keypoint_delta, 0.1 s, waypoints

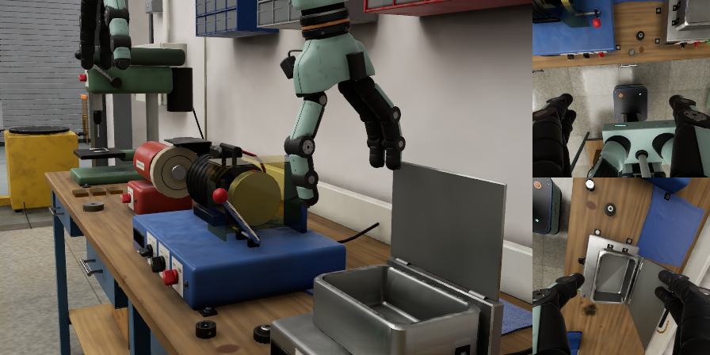R 110 126 746, 20 97 11, 76 -23 60, 121, tips 0 -73 177, 15 71 178, -15 70 178. L -244 -21 906, 0 100 0, 45 0 -89, 152, tips 0 92 177, 15 -91 178, -15 -91 178. Camera 433, 0 18 98, 100 -1 0

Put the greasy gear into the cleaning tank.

R487516522505497494485506503t500504500i500496500m500496500 L501500500
